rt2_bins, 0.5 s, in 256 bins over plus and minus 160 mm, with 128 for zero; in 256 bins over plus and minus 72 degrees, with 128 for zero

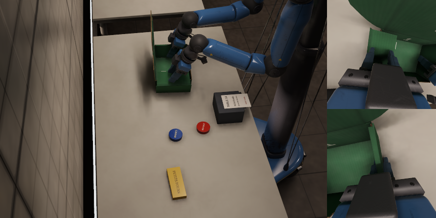R 485 -137 923, 39 -5 -92, -6 -100 3, 14. L 499 91 999, 46 -13 -88, -6 -99 11, 41. Base. Camera 649 1415 2299, -6 -66 -75, -100 9 0

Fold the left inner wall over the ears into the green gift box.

0 128 128 128 128 128 128 223 129 169 135 97 134 126 145 128 128 128
